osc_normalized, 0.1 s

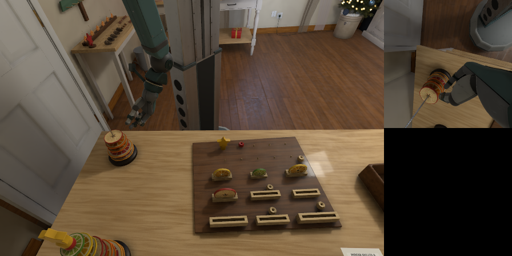R 79 -480 113, 17 -95 -26, -17 23 -96, 5, tips 15 33 124, 16 61 125, 6 43 74. Base. Camera 597 -621 564, -55 43 -71, 67 74 -7

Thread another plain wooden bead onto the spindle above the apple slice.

[0.097, 0.112, 0.006, -0.024, 0.088, 0.158, 0.64, 0.000, 0.000, 0.000, 0.000, 0.000, 0.000, 0.000, 0.000, 0.000, 0.000, 0.000, 0.000]
